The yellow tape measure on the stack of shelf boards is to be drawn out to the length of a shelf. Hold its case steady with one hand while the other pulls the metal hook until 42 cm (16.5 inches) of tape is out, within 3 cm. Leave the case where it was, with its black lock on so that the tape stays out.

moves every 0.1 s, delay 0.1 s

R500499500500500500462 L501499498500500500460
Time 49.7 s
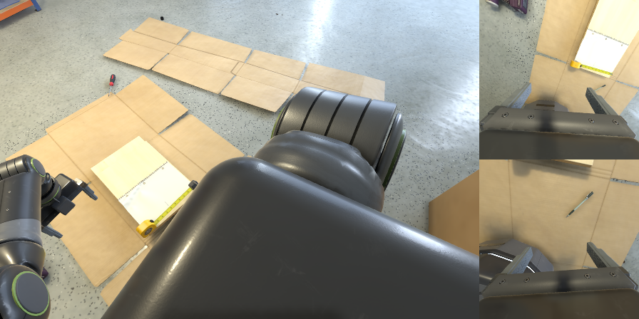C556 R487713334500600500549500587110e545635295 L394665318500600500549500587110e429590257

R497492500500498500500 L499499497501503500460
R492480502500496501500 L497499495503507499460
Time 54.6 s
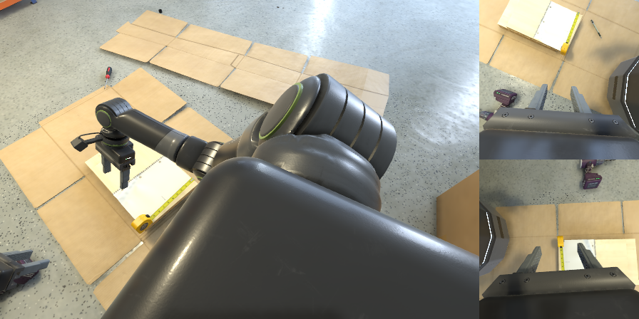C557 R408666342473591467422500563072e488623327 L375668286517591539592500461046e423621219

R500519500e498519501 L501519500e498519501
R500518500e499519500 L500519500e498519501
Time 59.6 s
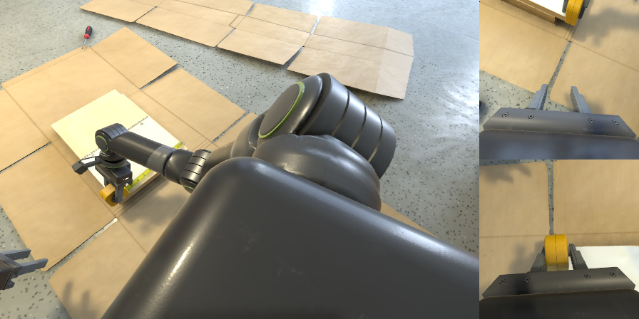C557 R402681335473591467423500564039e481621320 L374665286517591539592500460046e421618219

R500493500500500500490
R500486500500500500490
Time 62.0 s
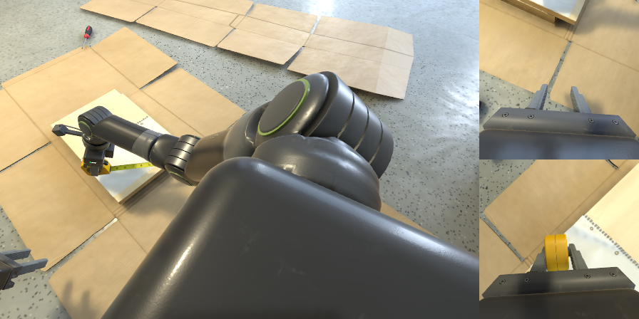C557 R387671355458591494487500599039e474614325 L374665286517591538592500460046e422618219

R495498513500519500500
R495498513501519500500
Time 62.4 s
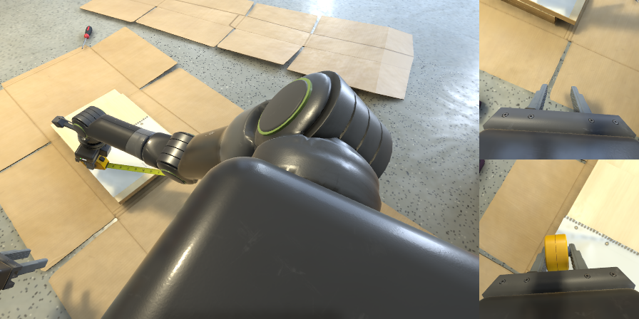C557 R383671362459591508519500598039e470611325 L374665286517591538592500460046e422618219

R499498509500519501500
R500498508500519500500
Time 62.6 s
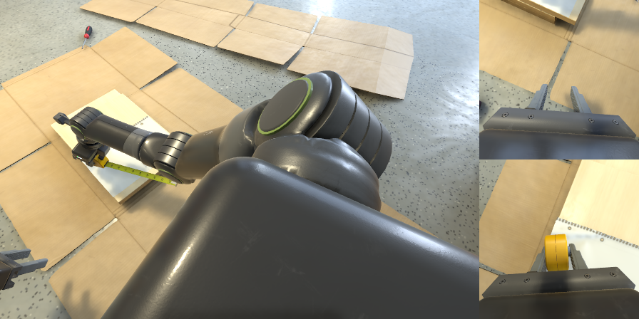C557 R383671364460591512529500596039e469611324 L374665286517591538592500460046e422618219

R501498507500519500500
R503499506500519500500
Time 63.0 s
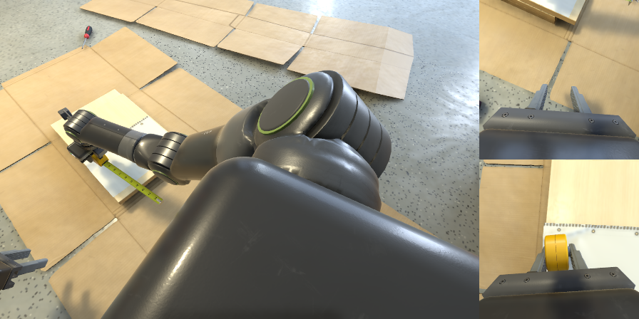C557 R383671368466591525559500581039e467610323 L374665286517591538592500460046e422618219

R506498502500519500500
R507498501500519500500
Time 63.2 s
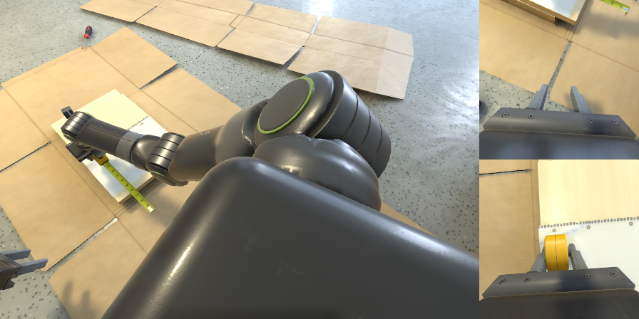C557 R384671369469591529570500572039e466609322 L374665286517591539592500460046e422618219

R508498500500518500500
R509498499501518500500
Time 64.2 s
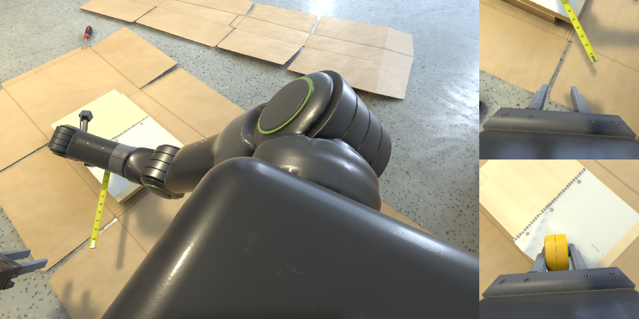C557 R395671366497590542600500507039e464611315 L374665286517591539592500460046e422618219

R515499489500519500500
R514499489500519500500
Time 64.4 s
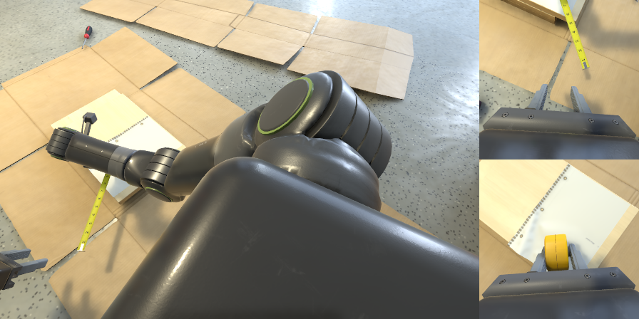C557 R398671364503591542600500493039e465612314 L374665286517591539592500460046e422618219

R513500489500518499500
R512503491500517499500
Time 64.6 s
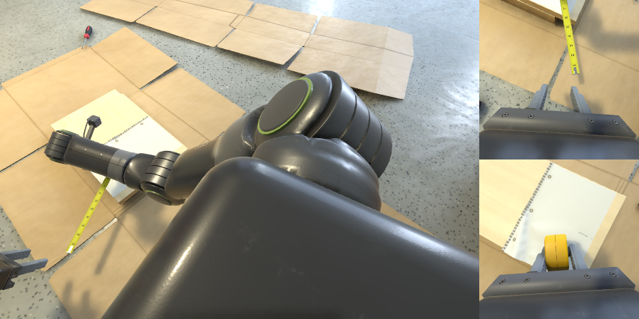C557 R401671361509591542598500479039e465612313 L374665286517591539592500460046e422618219

R510511492500513500500
R508520493500507500500
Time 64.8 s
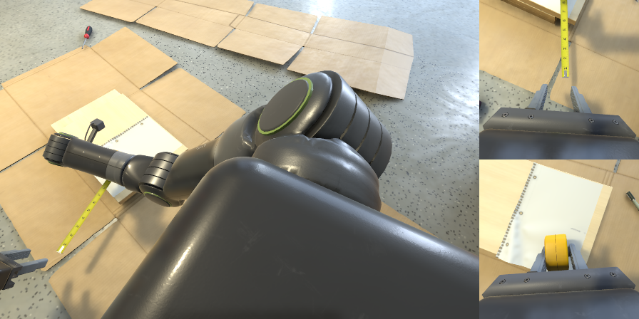C557 R404672359515590540594500466039e464612312 L374665286517591539592500460046e422618219

R505521496500503500500
R501516499500501501517
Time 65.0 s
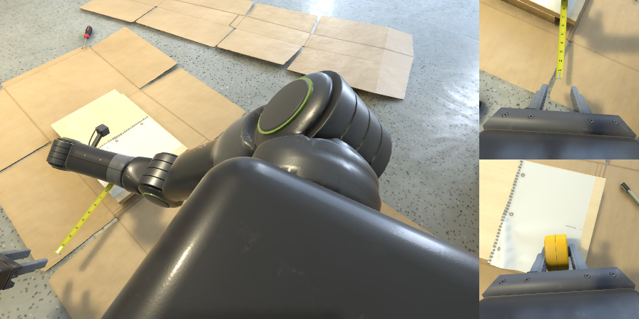C557 R406675358517590539592500461039e464612312 L374665286517591539592500460046e422618219

R500507499
hold
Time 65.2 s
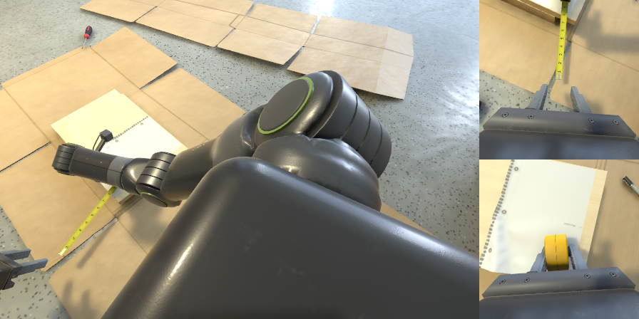C557 R406680358518590539591500459039e463611312 L374665286517591538592500460046e422618219

R501501500
R500499499 L501501500
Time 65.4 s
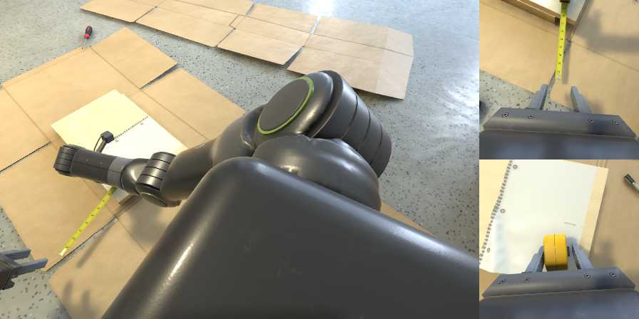C557 R406681358517590539591500459056e463611312 L374665286517591539592500460046e422618219

R497494493 L502507504498501501500
R493489486 L503515508495501502500
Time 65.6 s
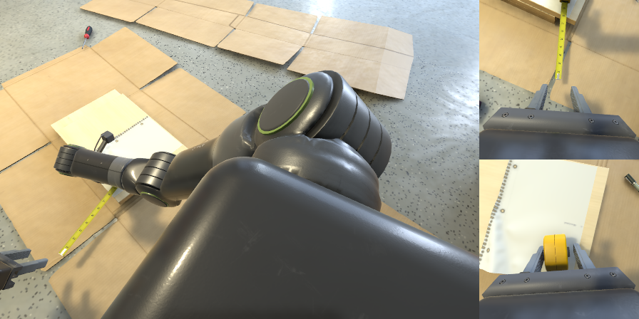C557 R406681358517591539591500459056e463611312 L374665286517591539592500460046e422618219

R490484480 L504522511492500504500
R489482477 L505527513491500505500
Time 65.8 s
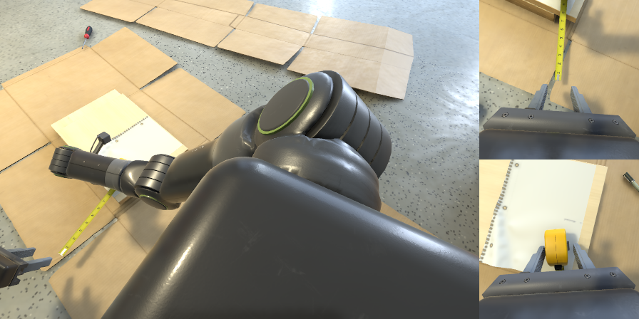C557 R405679355517591539591500459056e462612310 L375669288516592535591499459046e422617222

R491485479 L505522512493500504500
R494489485 L504515508495500503500
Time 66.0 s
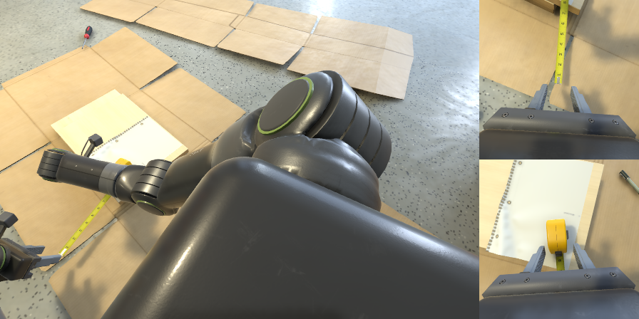C557 R402675349517591539591500459056e461612307 L376675291513595529591500459046e422615226

R497493492 L502508503
R499497498 L501502501499500501500
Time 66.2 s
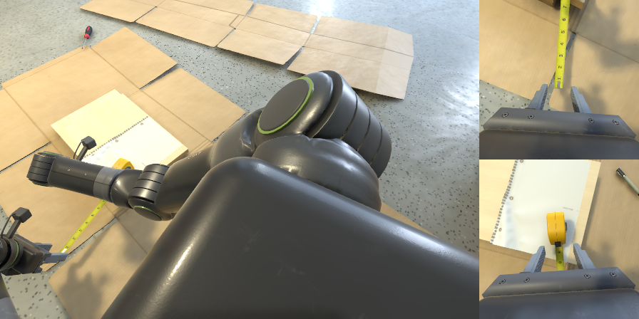C557 R400673346517591539591500459056e461612304 L377679293511596525591500459046e422613229

L500499500
hold
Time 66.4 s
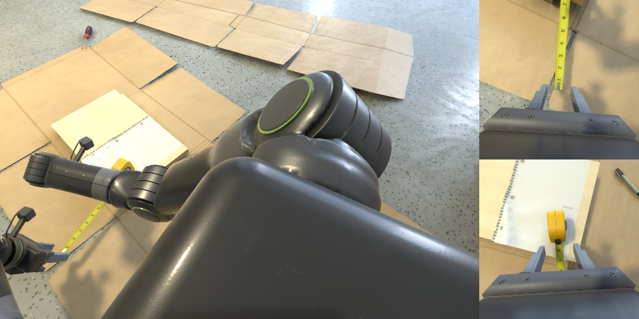C557 R400672345517591539591500459056e460611304 L377680293511597524591500459046e422612230

hold
hold
R501503503500500500468 L500507500500500500490
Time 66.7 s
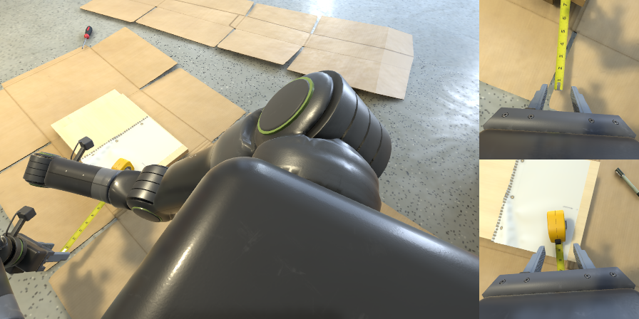C557 R400672345517591539591500459056e460611304 L377679294511597524591500459046e422612230

R502506505 L500515501
R502507505 L500516502
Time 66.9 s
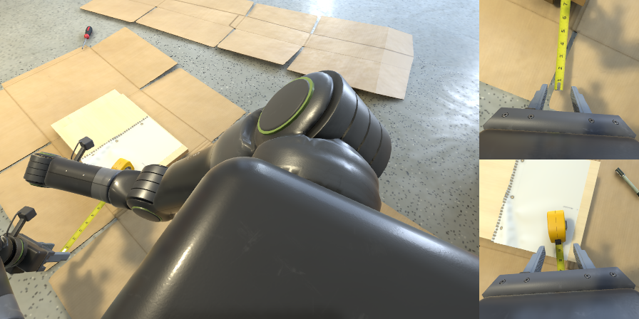C557 R400673346517591539591500459056e460611305 L377681294511597524591500459046e422612230

R501505504 L500511501
R501502502 L500506499
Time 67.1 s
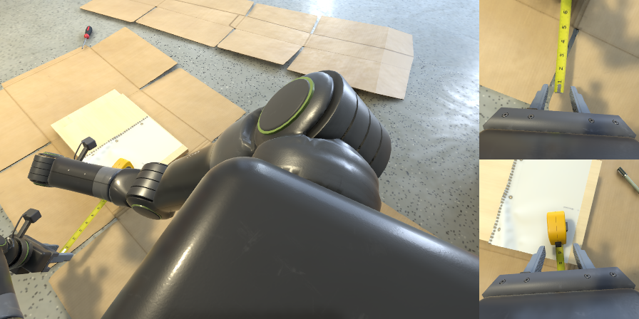C557 R401675347517591539591500459048e460611305 L377685294511597523591500459036e420610231

R501500500
L501499500
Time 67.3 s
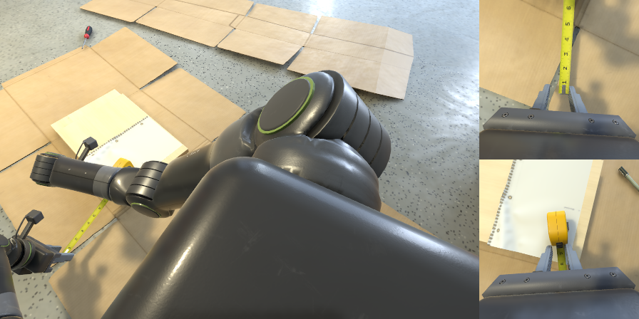C557 R401675348517591539591500459024e460611306 L377687294511597523591500459036e419609232

R501500500500500500476 L501498500500500500464
hold
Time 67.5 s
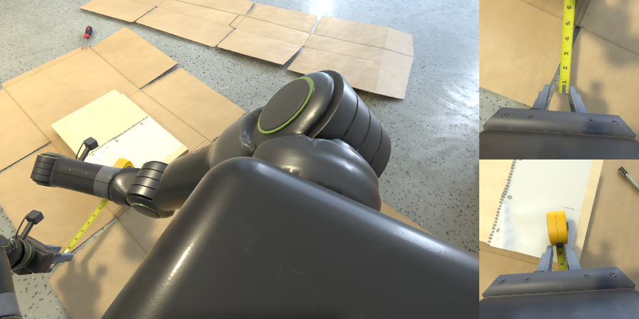C557 R401675348517591539591500459024e460611306 L377687294511597524591500459036e419609232

R500499500
hold
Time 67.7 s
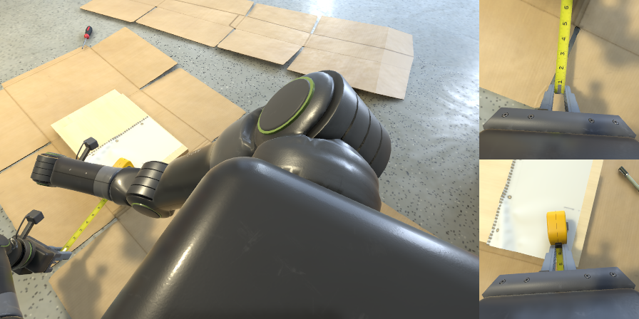C557 R401676348517591539591500459012e460611306 L377686294511597523591500459018e419609232

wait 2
R501497501
R501495502
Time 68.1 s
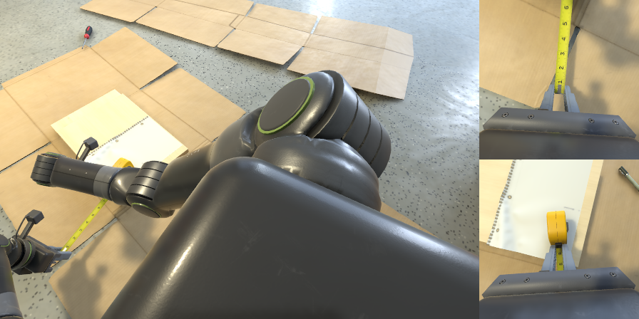C557 R401676348517591539591500459012e460611306 L377686294511597523591500459018e419609232

R501494502
R501494502
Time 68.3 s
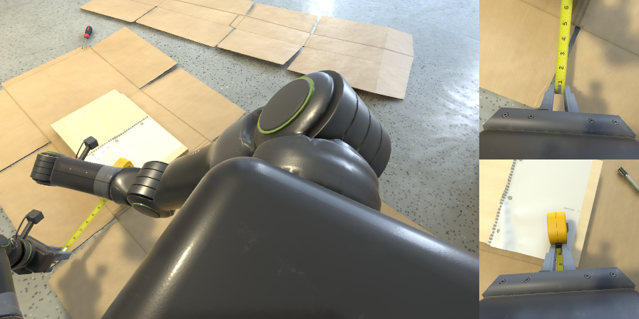C557 R401675348517591539591500459012e460611306 L377686294511597523591500459018e419609232

hold
R501498501
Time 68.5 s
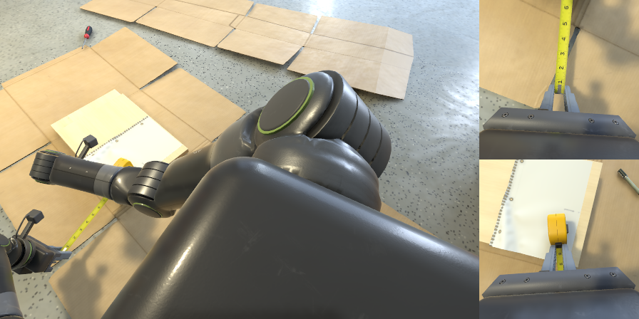C557 R401674348517591539591500459012e460611306 L377686294511597524591500459018e419609232

R501498501
hold
R501498501500499500510
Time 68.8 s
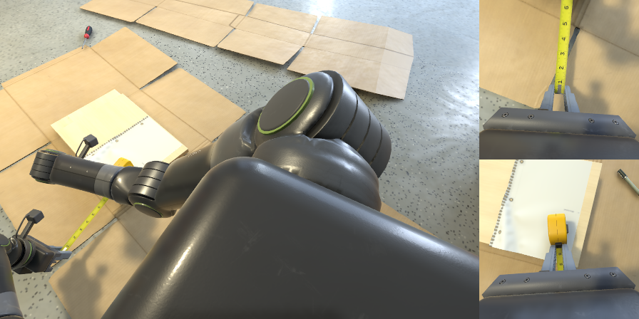C557 R401674348517591538591500459012e461611306 L377686294511597524591500459018e419609232

R501498501500499500505
hold
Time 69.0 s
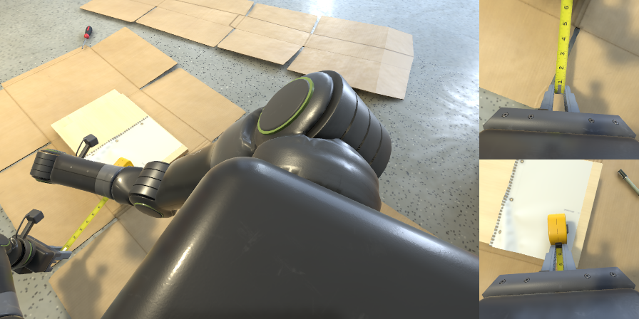C557 R401674348517591538592500460012e461611306 L377686294511597524591500459018e419609232

hold
hold
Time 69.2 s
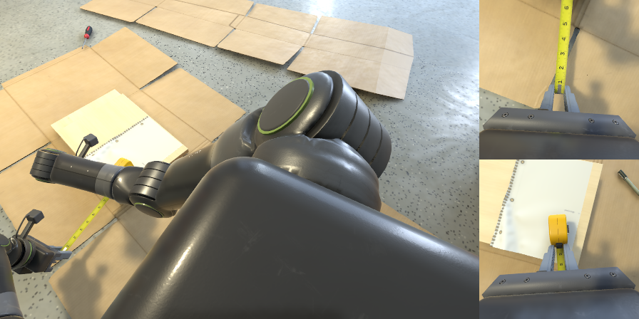C557 R401674349517591538592500460017e461611306 L377686294511597524591500459018e419609232

hold
R500499500501500500493
L499499497
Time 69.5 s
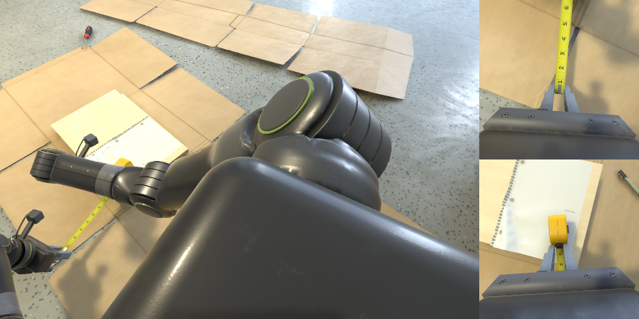C557 R401674349517591538592500460017e461611306 L377686294511597524591500459018e419609232

L498498494
L495498486
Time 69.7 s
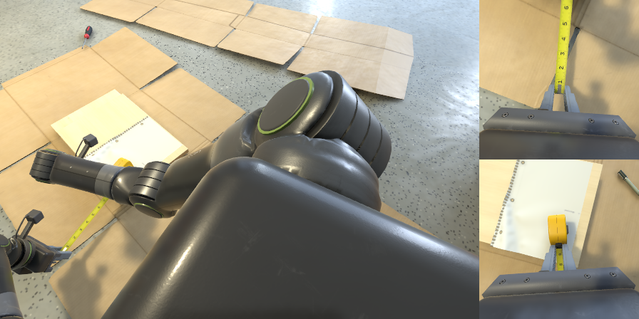C557 R401673349517591539592500460012e461611306 L377686294511597524591500459018e419609232

R501500500500500500497 L491499476
L487500468
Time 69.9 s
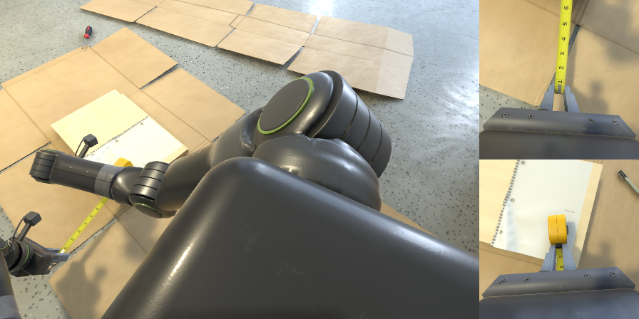C557 R401673349517591539592500460012e461611306 L376686292511597524591500459018e420611230

L484500464
L483500462
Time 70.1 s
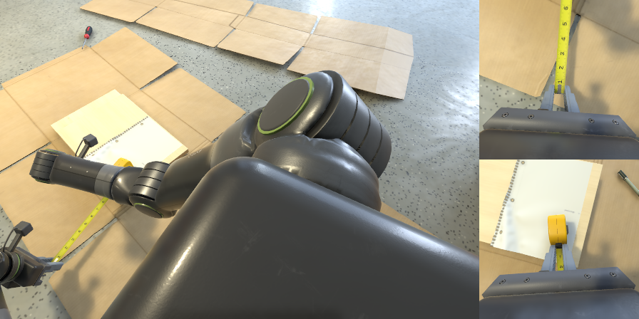C557 R401673349517591539592500460012e461611306 L373686285511596524591500459018e420614225

L484499462
L484499462
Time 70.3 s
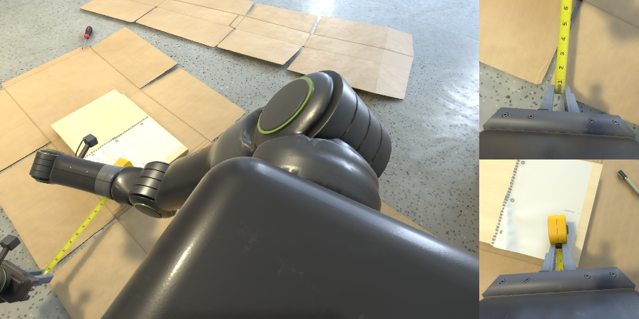C557 R401673349517591539592500460012e461611306 L370686277511596524591500459018e419616219

L484500463
L485500465
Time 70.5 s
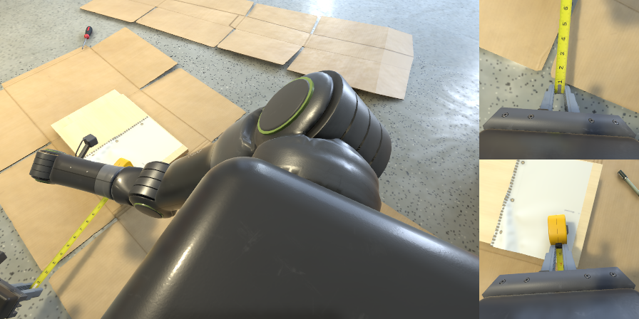C557 R401673349517591539592500460012e461611306 L366686269511596524591500459018e418618214

L487500469
L489500475
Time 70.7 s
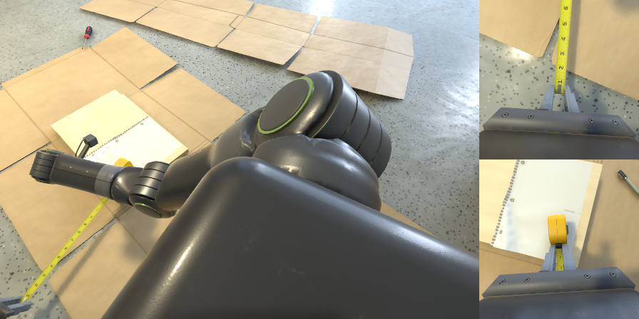C557 R401673349517591539592500460012e461611306 L363686262511596524591500459018e417619209

L491500480
R501502500 L495500488
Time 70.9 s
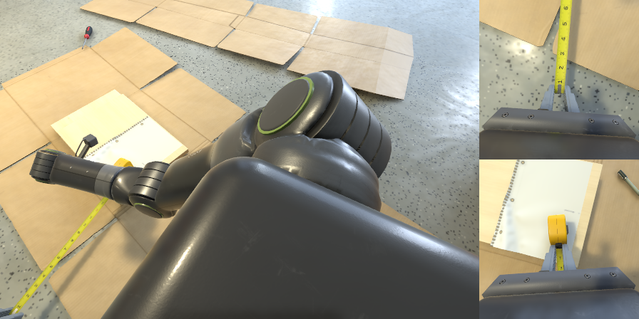C557 R401674349517591539592500460012e461611306 L360686256511596524591500459018e415620205

R500504499
R500506498
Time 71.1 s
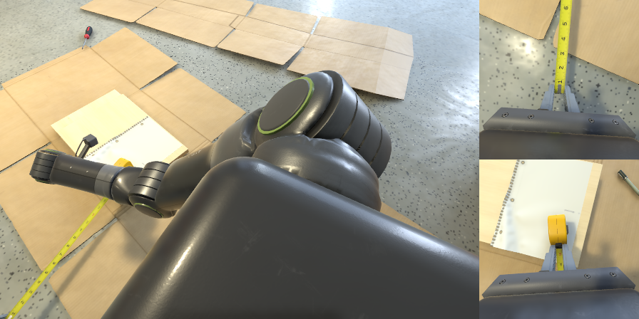C557 R401674349517591539592500460012e461611306 L359686254511596524591500459018e415620203

R500507497
R500505498
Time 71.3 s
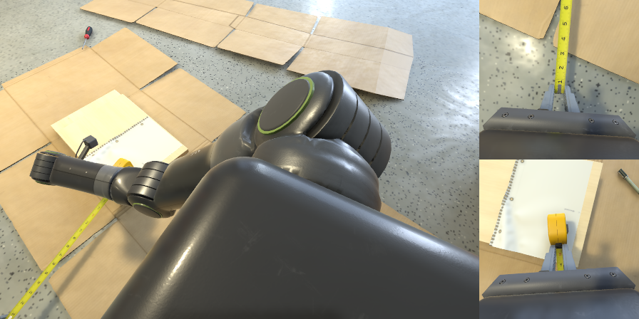C557 R401675348517591539592500460012e460611306 L359686254511597524591500459018e415620203

R500505498
hold
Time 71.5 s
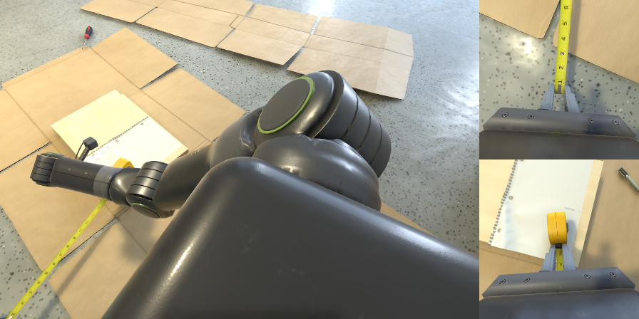C557 R401675348517590539592500460012e460611306 L359686253511597524591500459018e415620203

R501505498499500500500
hold
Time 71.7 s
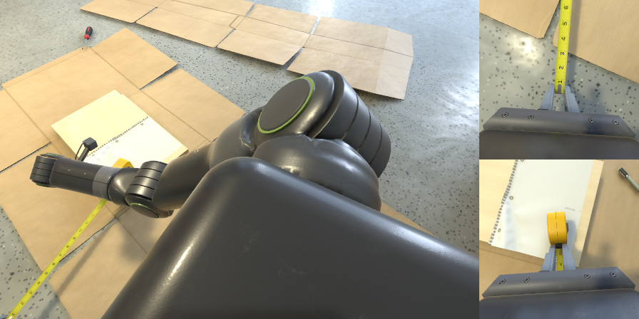C557 R400675348517590540592500460012e459610306 L359686253511597524591500459018e415620204

hold
hold
